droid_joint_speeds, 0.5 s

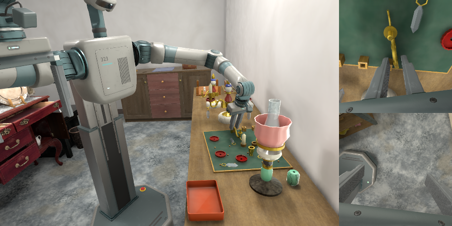R joints 107 76 -77 112 -74 115 -140, 454 -479 442, 0 0 -100, 0 -100 0, 128. L joints 74 50 -96 89 81 -91 4, 554 417 62, -26 20 -94, -60 -80 0, 25. Torso joints 789. Base. Camera 928 -608 594, -59 72 -37, 79 60 -9

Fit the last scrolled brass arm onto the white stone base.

[0.00, 0.00, 0.00, 0.00, 0.00, 0.00, 0.00, 0.00, 0.00, -0.01, 0.00, -0.01, 0.00, 0.00, 0.00, 1.00, 0.000, 0.000, 0.000, 0.000]
